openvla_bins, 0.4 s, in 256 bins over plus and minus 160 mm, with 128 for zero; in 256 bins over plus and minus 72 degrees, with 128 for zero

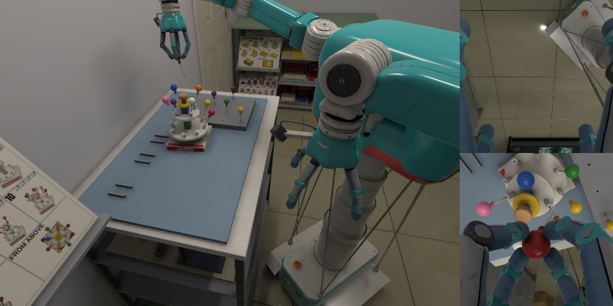R -180 -335 874, 5 88 47, 100 -6 -1, 23, tips 0 -18 123, 18 0 123, 0 18 123, -18 0 123. L 168 59 462, 4 76 64, -51 -54 67, 126, tips 0 73 123, 73 0 123, 0 -73 123, -73 0 123. Base. Camera 1473, -4 -76 -64

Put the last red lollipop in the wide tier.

73 169 126 133 154 136 15 128 128 128 128 128 127 128 128 128 128 128 128 128 128 128 128 128 128 255 128 128 128 128 128 128 128 128 128 128 128 128 128 128 128
